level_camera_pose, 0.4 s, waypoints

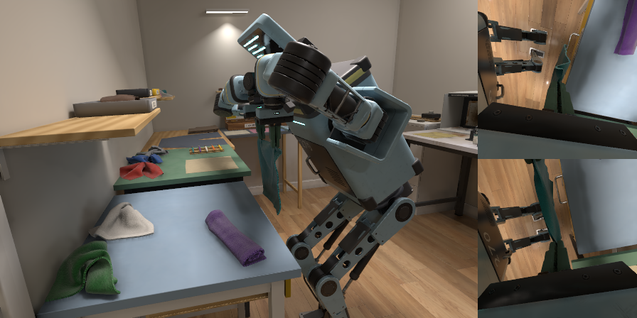R 77 186 1052, 7 98 -20, -98 3 -18, 3. L 110 187 901, 1 99 11, -98 3 -19, 4. Base. Camera 1162, -1 25 97, 100 5 0
R519547513507598480402503482003 L528547475501599511402503481004 B500500500

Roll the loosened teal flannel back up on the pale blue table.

R519548513508598480402505482004 L527548475502599511402504481004
